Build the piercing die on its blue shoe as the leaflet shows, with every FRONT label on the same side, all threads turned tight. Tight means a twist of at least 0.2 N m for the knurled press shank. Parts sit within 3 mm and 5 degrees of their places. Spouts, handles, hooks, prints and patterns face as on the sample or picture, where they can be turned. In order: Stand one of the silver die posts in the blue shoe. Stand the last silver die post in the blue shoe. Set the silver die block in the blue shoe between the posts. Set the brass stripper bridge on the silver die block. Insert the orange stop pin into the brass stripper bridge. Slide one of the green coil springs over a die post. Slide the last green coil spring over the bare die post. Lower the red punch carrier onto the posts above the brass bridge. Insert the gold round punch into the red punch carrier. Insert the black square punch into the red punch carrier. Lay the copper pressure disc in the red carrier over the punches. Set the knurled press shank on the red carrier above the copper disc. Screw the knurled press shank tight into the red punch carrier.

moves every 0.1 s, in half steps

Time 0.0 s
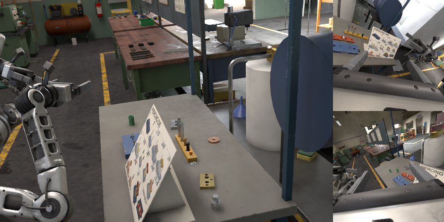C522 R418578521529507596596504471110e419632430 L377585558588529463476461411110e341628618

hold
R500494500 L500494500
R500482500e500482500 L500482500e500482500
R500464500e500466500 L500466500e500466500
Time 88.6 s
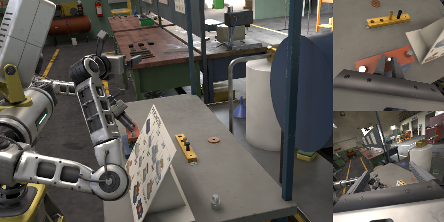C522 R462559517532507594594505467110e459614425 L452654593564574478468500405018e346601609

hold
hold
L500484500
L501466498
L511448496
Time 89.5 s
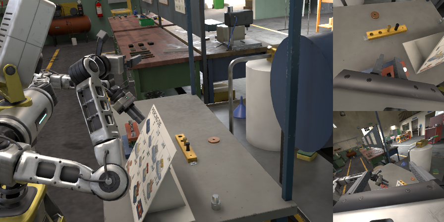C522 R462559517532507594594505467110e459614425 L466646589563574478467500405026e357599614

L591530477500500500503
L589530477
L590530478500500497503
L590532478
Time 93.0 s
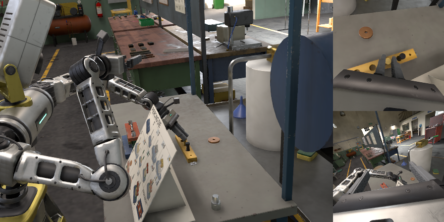C522 R462559517532507594594505467110e459614425 L508663578564574478468500405016e410596612

L483440505500510500500e471482513
Re501500498 L463434511500520500500e452486518
L435444519500532500500
L414458523500544500500
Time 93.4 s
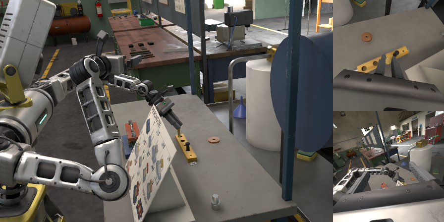C522 R462559517532507594594505467110e459614425 L500650581560574470455500411016e399593616

L406462527500550500500
L403462527500552500500
L402462526500552500500
L400464527499552502500
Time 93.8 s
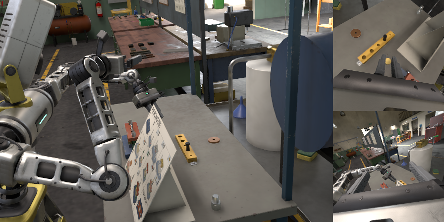C522 R462559517532507594594505467110e459614425 L479642586545574450425501434016e383595618

L400464527499552502500
L402464528499552502500
L406468529500548500500
L416478527502544501500
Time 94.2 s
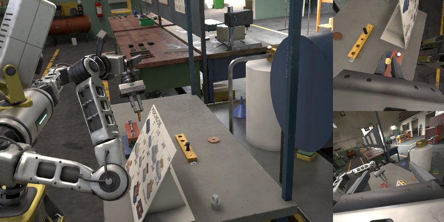C522 R462559517532507594594505467110e459614425 L458634592524574437406501466016e374596618

L442506520500530503500
L470534512500516503500
L489544504
L499538502
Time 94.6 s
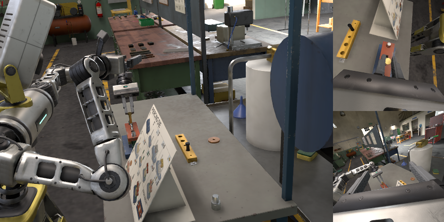C522 R462559517532507594594505467110e459614425 L450639595513574434402500481016e372596617

L500522500
hold
hold
hold
L500502500
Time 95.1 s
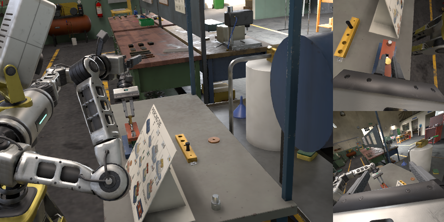C522 R462559517532507594594504467110e459614425 L450641595513574434402500480016e372596617

L500506500
L500510500
L503512500
L503512500
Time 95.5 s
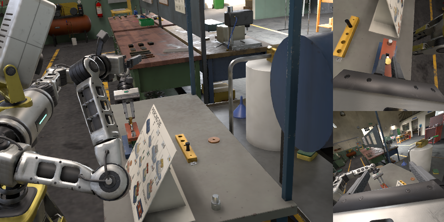C522 R462559517532507594594504467110e459614425 L450643595513574434402500481016e372596617

L500510500
L500510500
L500512500
L500512500
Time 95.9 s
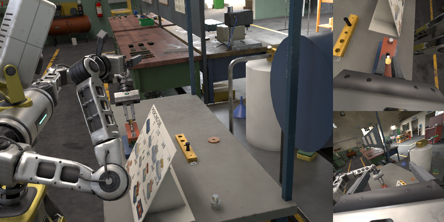C522 R462559517532507594594505467110e459614425 L450646595513574434402500480016e373596617

L500510500
L500510500
L500512500
L500512500
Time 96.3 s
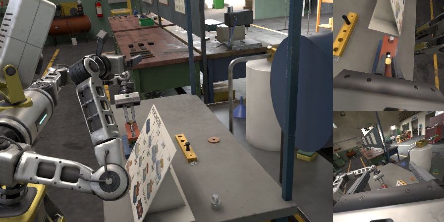C522 R462559517532507594594505467110e459614425 L450649595513574434402500480016e373596617

L500510500
L500510500
L499512502
L499512502
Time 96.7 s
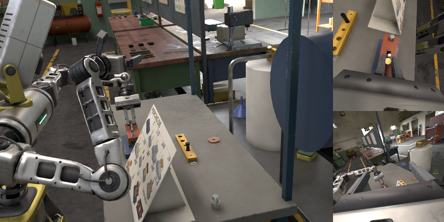C522 R462559517532507594594505467110e459614425 L450651595513574434402500480016e374596618

L500512500
L500510500
L500510500
L500512500
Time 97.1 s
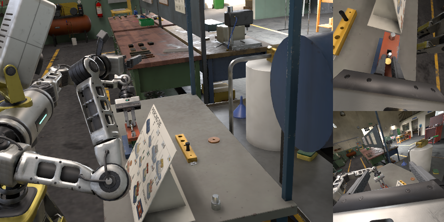C522 R462559517532507594594505467110e459614425 L450654595513574434402500480016e374596618

L500508500
L500504500
L500504500500500500500
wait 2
L500504500500500500511
L500502500
